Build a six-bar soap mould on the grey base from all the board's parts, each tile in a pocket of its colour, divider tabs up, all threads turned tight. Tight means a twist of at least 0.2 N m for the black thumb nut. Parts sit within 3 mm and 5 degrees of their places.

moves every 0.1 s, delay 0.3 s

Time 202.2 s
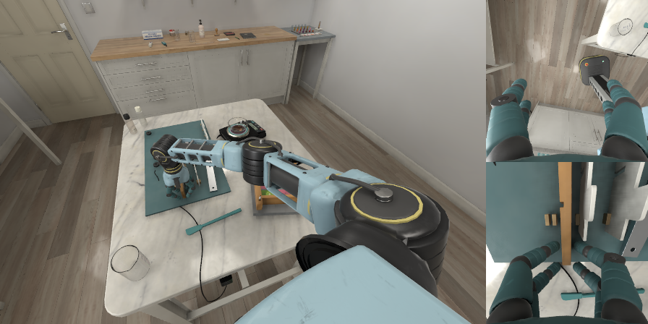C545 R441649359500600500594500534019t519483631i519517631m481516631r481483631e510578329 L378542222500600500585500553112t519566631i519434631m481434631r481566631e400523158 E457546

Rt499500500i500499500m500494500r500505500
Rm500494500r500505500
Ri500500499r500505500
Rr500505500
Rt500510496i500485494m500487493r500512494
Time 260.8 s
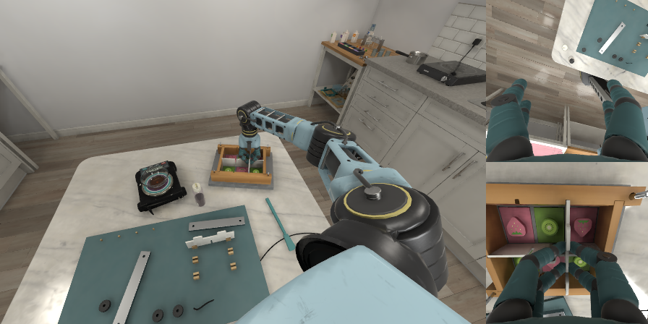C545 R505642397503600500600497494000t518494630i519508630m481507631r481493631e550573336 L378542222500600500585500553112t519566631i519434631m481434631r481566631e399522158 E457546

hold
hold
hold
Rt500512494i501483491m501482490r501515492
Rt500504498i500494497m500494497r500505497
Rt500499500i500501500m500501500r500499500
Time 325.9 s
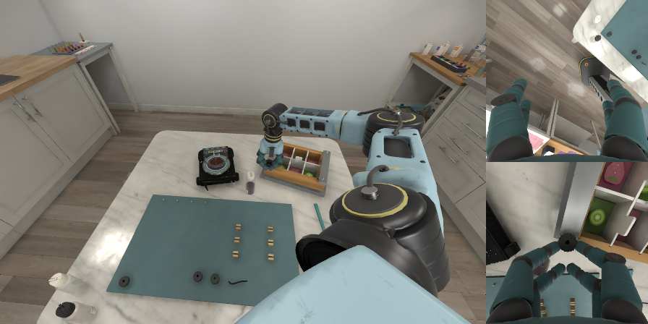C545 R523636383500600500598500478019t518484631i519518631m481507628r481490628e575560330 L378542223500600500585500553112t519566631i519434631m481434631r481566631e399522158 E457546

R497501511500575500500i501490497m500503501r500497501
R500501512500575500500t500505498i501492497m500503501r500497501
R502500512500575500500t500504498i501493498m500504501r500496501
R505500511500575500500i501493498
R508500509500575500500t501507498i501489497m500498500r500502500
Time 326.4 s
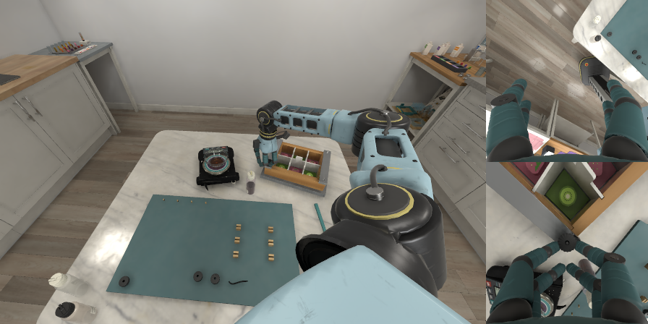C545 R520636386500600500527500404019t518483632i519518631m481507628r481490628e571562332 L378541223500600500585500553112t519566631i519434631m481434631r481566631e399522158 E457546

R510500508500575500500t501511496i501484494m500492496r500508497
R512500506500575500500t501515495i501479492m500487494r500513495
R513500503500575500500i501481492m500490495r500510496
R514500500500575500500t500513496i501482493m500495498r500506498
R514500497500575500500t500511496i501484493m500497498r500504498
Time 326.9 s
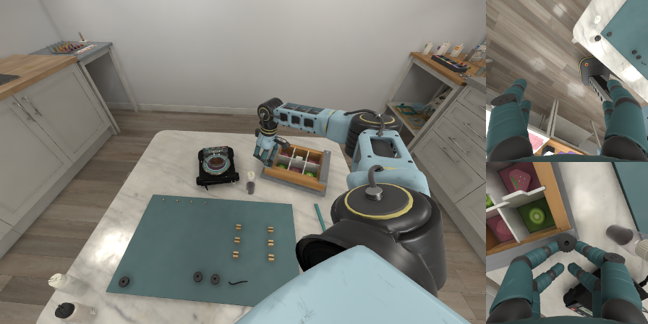C545 R521636391500600500428500430019t518483631i519517631m481507628r481489628e569563333 L378541222500600500585500553112t519566631i519434631m481434631r481566631e399522158 E457546

R511501495500562500500t500510497i501485494m500498499r500502499
R507501495500539500500t501509497i501487495m500499500r500501500
Rt501508498i501487496m500500501r500499500
R501500497500506500500i501487496
Rt500507498i501488496
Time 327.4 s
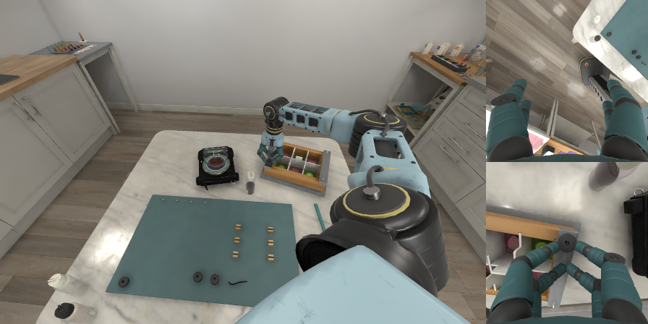C545 R526636393500600500404500527018t518484631i519518631m481505627r481492628e570563332 L378541222500600500585500553112t519566631i519434631m481434631r481566631e399522158 E457546

Ri501488496m500501500
Rt500505499i501492498r500499501
R498501497500497500500t500502499i500497499r500500501
R497501497500492500500t500499500i500501500r500499500
R495501497500478500500t500497500i500503500m500503500r500497500
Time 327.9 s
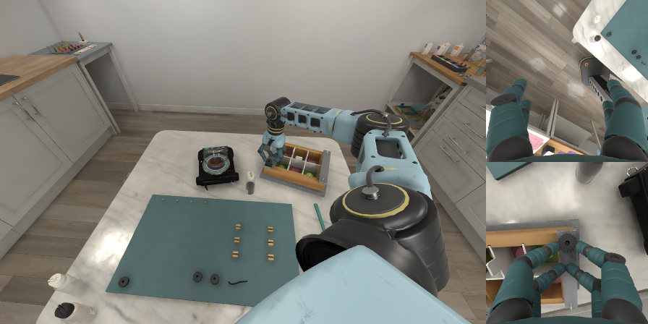C545 R527636392500600500409500542019t518484631i519518631m481506628r481491628e571563332 L378541222500600500585500553112t519566631i519434631m481434631r481566631e399522158 E457546

R493500498500462500500t501495500i500505500m500505501r500495500
R491500498500447500500t501493500i500507500m500513502r500491502
R490499498500437500500t501495500i500504500m500513502r500491502e493499504
R489499496500431500500t500498500i500500499m500511502r500492502
R490499495500429500500m500507501r500494501
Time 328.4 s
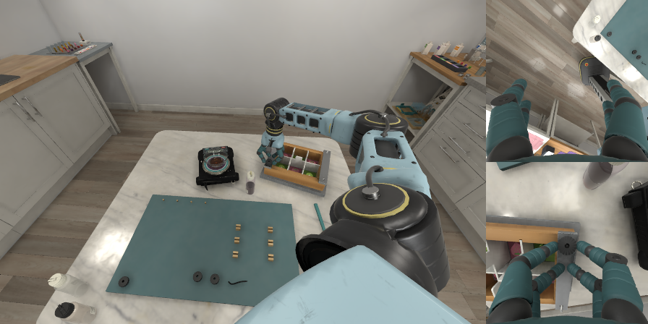C545 R526636392500600500403500523026t518480632i519522632m481509628r481488629e570563332 L378541223500600500585500553112t519566631i519434631m481434631r481566631e399522158 E457546

R491499493500428500500t500501500
R493499491500428500500
R495499489500427500500
R497500488500427500500
R499500487500428500500
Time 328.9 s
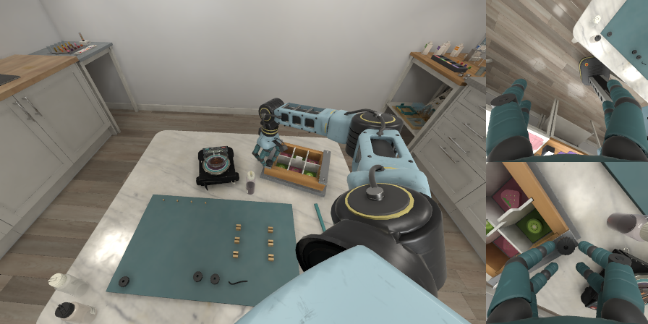C545 R521636391500600500425500434032t519476632i519524631m481522631r481478631e569563333 L378541222500600500585500553112t519566631i519434631m481434631r481566631e399522158 E457546

R501500487500428500500
R504499488500428500500
R506499489500428501500
R508499490500428501500
R509499492500428500500
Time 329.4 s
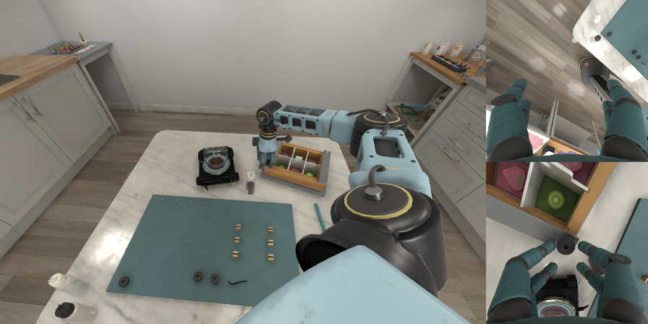C545 R520637386500600500519500402032t519476631i519524631m481523631r481477631e571562332 L378541222500600500585500553112t519566631i519434631m481434631r481566631e399522158 E457546

R510499494500427500500
R511499497500427500500
R512500499500427500500
R512500501500428500500
R511499503500428500500
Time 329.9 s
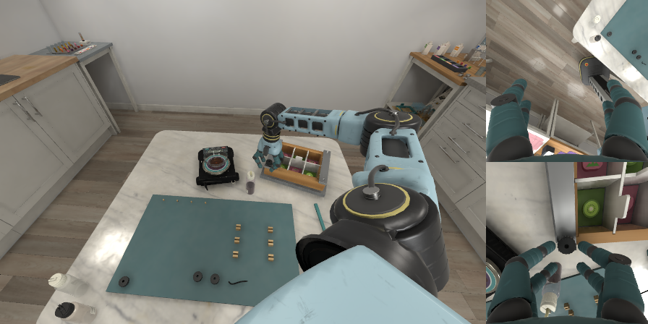C545 R523636383500600500594500466032t519476631i519524631m481523631r481477631e575560330 L378541223500600500585500553112t519566631i519434631m481434631r481566631e399522158 E457546

R510499505500428500500
R509499507500428500500
R507499509500427500500
R505500510500427500500e494500504
R502500509500431500500
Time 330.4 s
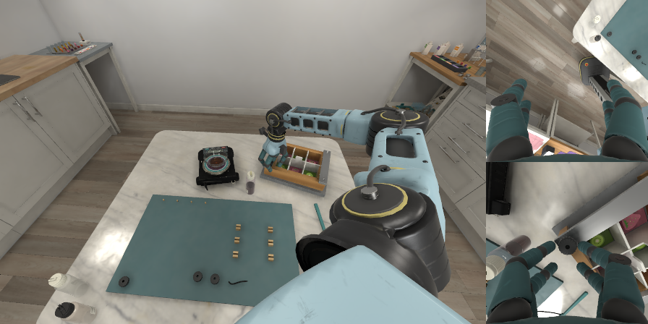C545 R527636384500600500577500564032t519476631i519524631m481523631r481477631e577559329 L378541223500600500585500553112t519566631i519434631m481434631r481566631e399522158 E457546

R501499507500451500500
R501499503500473500500
hold
hold
hold
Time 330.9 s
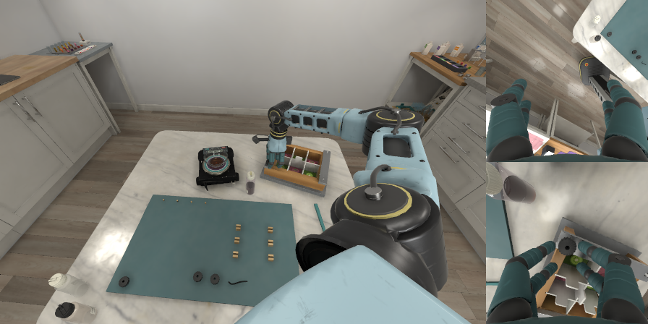C545 R529637388500600500491500600032t519476631i519524631m481523631r481477631e575560330 L378542223500600500585500553112t519566631i519434631m481434631r481566631e399522158 E457546

hold
Rt500506499i500496500m500496500r500504500
hold
Rt500506499m500496500r500504500
R500499499t500504500i500496500m500496500r500504500
Rt500499500i500501500m500496500r500504500
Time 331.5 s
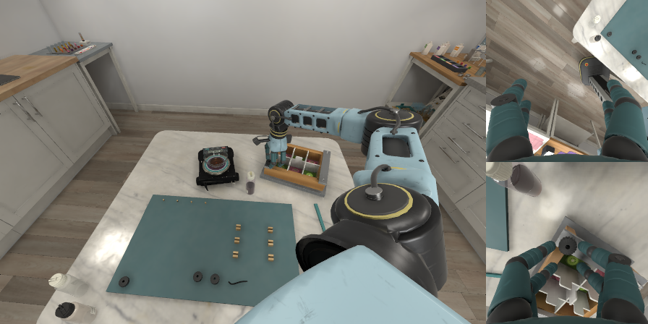C545 R529637388500600500482500598030t519477631i519523631m481522631r481477631e575560330 L378542223500600500585500553112t519566631i519434631m481434631r481566631e399522158 E457546

Rt500503499i500494499m500495499r500505499
Rt500513495i500480492m500482492r500518492
Rt500522490i500467484m500471484r500529484
R501499498500507500500t500524488i500465480m500471482r500529482
R501498496501521500500i500465481m500479487r500521487
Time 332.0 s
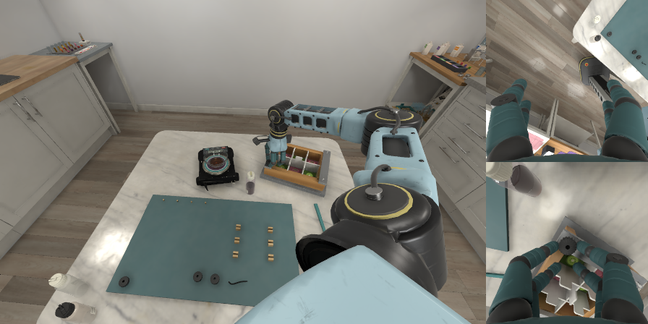C545 R529637388500600500482500598024t519481631i519521631m481516631r481484631e574560330 L378542223500600500585500553112t519566631i519434631m481434631r481566631e399522158 E457546

R500498494501538500500t500523489i500466481m500480488r500520488
R499498491500554500500t500522490i500467482r500519489
R497498490500565500500i500467483m500481489
R495499490500571500500t500521490i500468483m500482489r500518489
R493499490500574500500t500521491i500469484m500482490r500518490
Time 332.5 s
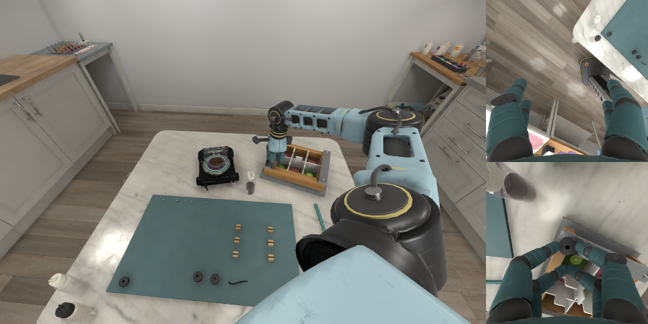C545 R529637387500600500502500600019t519484630i519518630m481505626r481495626e575559330 L378542223500600500585500553112t519566631i519434631m481434631r481566631e399522158 E457546

R492499492500574500500t500520491m500483490r500517490
R491499494500574500500i500470485
R490499496501574500500t500519492m500484491r500516491
R489499498501574500500i500471486
R489499501501574500500m500485491r500515491
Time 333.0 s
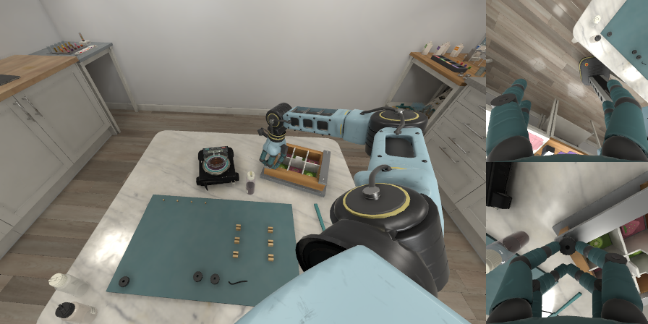C545 R527637384500600500584500554019t519484630i519518630m481505627r481495627e576559329 L378542223500600500585500553112t519566631i519434631m481434631r481566631e399522158 E457546

R490499503500574501500i500472486
R491498505500574501500
R493499507500574500500
R495499508500574500500t500518493i500472487m500486492r500514492e489503506
R497499509500574500500
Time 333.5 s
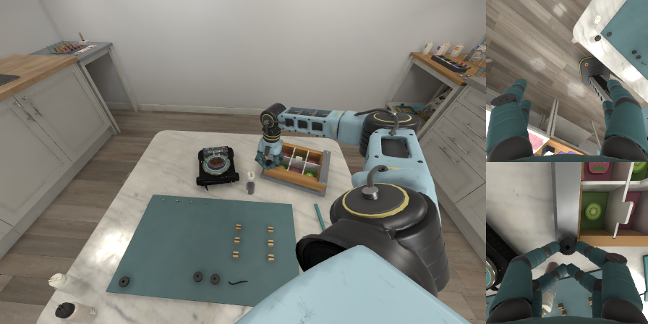C545 R522637383500600500589500454019t519483630i519518631m481505627r481495627e574561330 L378542222500600500585500553112t519566631i519434631m481434631r481566631e399522158 E457546

R499499510501574500500
R501499510501574500500
R504499510500574500500i500474488r500513493
R506499509500574500500t500518493m500487493
R508499507500574500500
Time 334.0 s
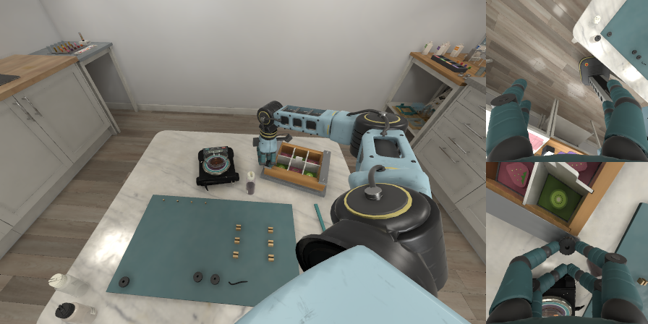C545 R520637387500600500503500400019t519483630i519518630m481505627r481495627e570563332 L378542222500600500585500553112t519566631i519434631m481434631r481566631e399522158 E457546

R509499505500574500500t500517493i500475488m500488493r500512493
R511499503500574500500
R511499501500574500500
R512499499500574500500
R510499498500561500500
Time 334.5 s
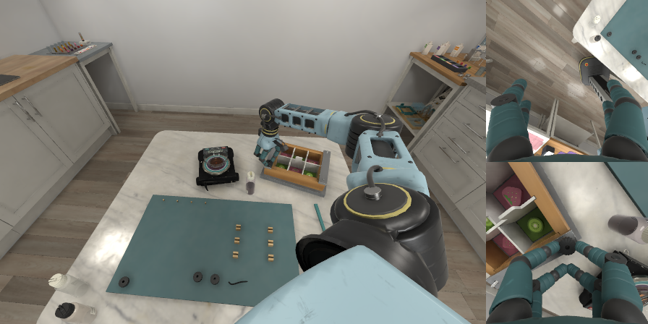C545 R522637391500600500415500448019t519483630i519518631m481505627r481495627e569564333 L378542222500600500585500553112t519566631i519434631m481434631r481566631e399522158 E457546

R506499498500539500500
hold
hold
hold
hold
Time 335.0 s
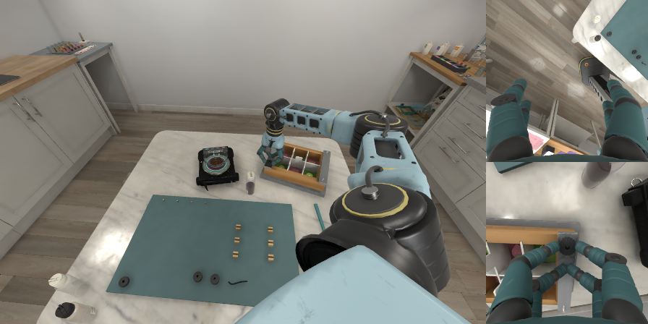C545 R526637392500600500407500537019t519483630i519518631m481505627r481495627e571563332 L378542222500600500585500553112t519566631i519434631m481434631r481566631e399522158 E457546

R500499499500497500500t500513495i500481492m500491495r500509495
R499499500500492500500t500504499i500493498m500497499r500503499
R497499500500479500500t500499500i500501500m500501500r500499500
R494499500500464500500t500497500i500503500m500503500r500497500
R492499500500448500500t500495500i500505500m500505500r500495500
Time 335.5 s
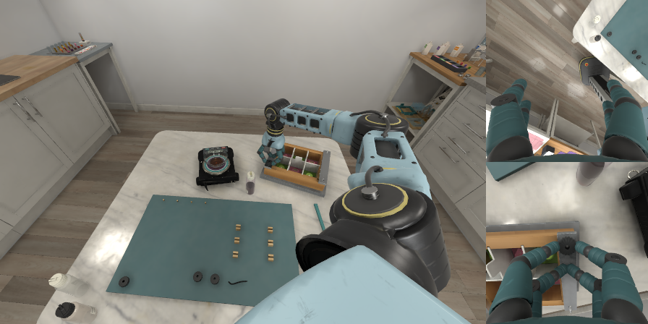C545 R527637392500600500409500541020t519483630i519518631m481506627r481494627e571563332 L378542223500600500585500553112t519566631i519434631m481434631r481566631e399522158 E457546

R490499498500437500500t500494500i500506500m500511502r500489502
R489499496500431500500i500503500m500512503r500488503e495500502
R490499494500429500500t500499500i500500501m500511503r500489503e496497503
R491499492500428500500i500499500m500507502r500493502
R493499491500428500500m500505501r500496501
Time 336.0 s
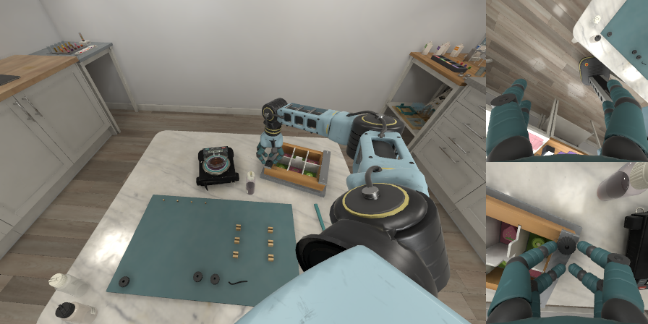C545 R524637392500600500401500489030t519477631i519523631m481511628r481489627e569564333 L378542223500600500585500553112t519566631i519434631m481434631r481566631e399522158 E457546

R495499489500428500500r500497501
R497500488500428500500
R499500488500427500500
R501500488500427500500
R504499488500428500500
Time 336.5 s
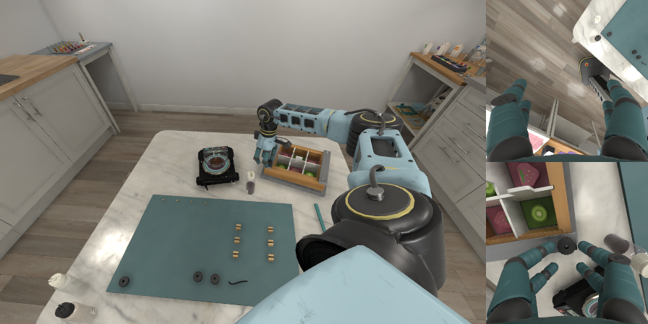C545 R520636389500600500458500409032t519476631i519524631m481523631r481478631e569563333 L378541222500600500585500553112t519566631i519434631m481434631r481566631e399522158 E457546

R506499489500428500500
R508499490500428500500
R510499492500428500500
R510499494499428500500
R512499497499428500500
